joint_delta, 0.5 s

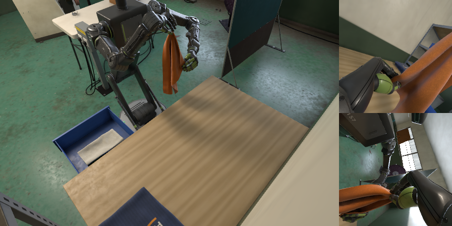R joints 84 12 -33 74 119 -100 -80, 444 13 1304, 14 63 -77, -82 51 26, 0, tips 17 36 124, 22 51 126, 4 46 125, -13 47 122, -27 49 109. L joints 44 53 -58 110 102 -8 32, 498 56 1083, 0 -97 -25, -97 5 -22, 0, tips 15 -36 125, 21 -52 126, 4 -51 126, -12 -47 122, -28 -49 109. Torso joints 476. Base. Camera 1214 -682 1849, -50 42 -76, 68 73 -5

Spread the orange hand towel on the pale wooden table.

R492522505526493514522500t503532484i497479490m501492495r500500500l500500500 L449489583524262441691499t505462481i498522490m501511494r500500500l500500500 B500500500
